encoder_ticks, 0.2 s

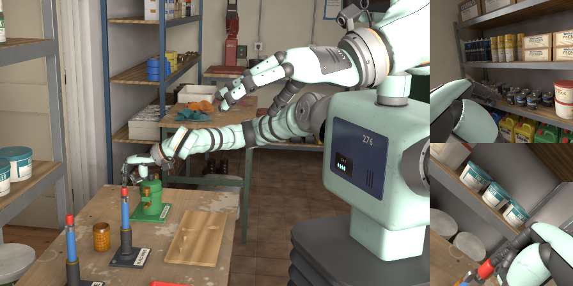R joints 13 65 -13 115 40 -83 96, 493 -432 229, 34 -11 -93, 79 -51 35, 0, tips 17 37 67, 14 46 106, 5 37 62. L joints 16 123 14 113 107 -44 97, 461 309 610, 53 -52 -67, -83 -47 -29, 81, tips 13 10 103, 18 -89 104, 3 -89 105. Torso joints 334. Base. Camera 676 786 719, -32 -90 -29, -94 33 3
2197,2788,1896,3355,2500,1105,3139,0,17,37,67,14,46,106,5,37,62,2226,3453,2202,3331,3261,1543,3157,81,13,10,103,18,-89,104,3,-89,105,334,0,0,2048

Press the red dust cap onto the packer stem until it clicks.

2196,2781,1887,3342,2496,1118,3134,0,17,37,67,16,34,102,6,37,62,2214,3464,2209,3326,3265,1552,3155,81,13,10,103,18,-89,104,3,-89,105,333,0,0,2048
